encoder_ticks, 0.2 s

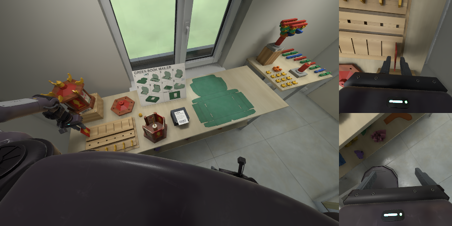R joints -60 5 10 132 -18 -52 18, 230 -259 140, 34 0 -94, 0 -100 0, 110. L joints 70 82 -120 63 -43 17 109, 290 662 122, 0 0 -100, -50 86 0, 26. Torso joints 834. Base. Camera 118 18 822, 51 11 -85, 22 -98 0
1370,2103,2166,3555,1839,1461,2250,110,2841,2987,686,2768,1564,2247,3294,26,834,0,0,2048

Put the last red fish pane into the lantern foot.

1370,2103,2166,3555,1839,1460,2250,110,2840,2986,686,2767,1565,2248,3294,26,834,0,0,2048
